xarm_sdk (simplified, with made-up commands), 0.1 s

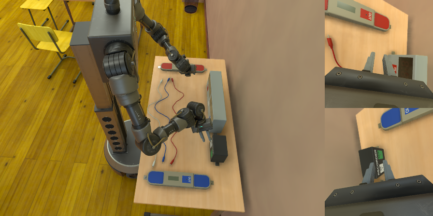R 489 -362 162, 33 -44 -83, -91 8 -41, 24. L 492 182 139, 44 41 -80, 89 -29 34, 24. Base. Camera 197 -904 1248, 4 58 -81, 100 -7 0
right.set_servo_cartesian([488.5, -361.8, 161.6, -154.0, -22.2, -105.2])
right.set_gripper_position(186)
left.set_servo_cartesian([492.1, 182.3, 138.8, 156.8, -29.8, 84.1])
left.set_gripper_position(182)
base.move(0.0, 0.0, 0.0)

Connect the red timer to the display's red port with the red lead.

right.set_servo_cartesian([445.2, -378.5, 132.8, -160.9, -23.9, -111.0])
left.set_servo_cartesian([461.6, 193.8, 114.7, 162.6, -30.8, 88.0])
